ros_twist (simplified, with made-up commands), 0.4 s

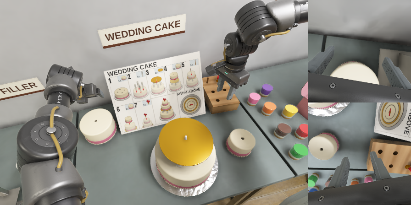R 479 -305 202, 0 0 -100, 100 -4 0, 42. L 826 150 152, 49 -21 -85, -39 -92 0, 98. Base. Camera 189 139 704, 60 -29 -75, -51 -86 -8

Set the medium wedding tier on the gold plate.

right_twist: {linear: {x: 0.000, y: 0.000, z: 0.000}, angular: {x: 0.00, y: 0.00, z: 0.00}}
right_gripper: {position: 0.042}
left_twist: {linear: {x: 0.011, y: 0.001, z: -0.076}, angular: {x: -0.01, y: -0.06, z: 0.19}}
left_gripper: {position: 0.098}
cmd_vel: {linear: {x: 0.000, y: 0.000}, angular: {z: 0.000}}
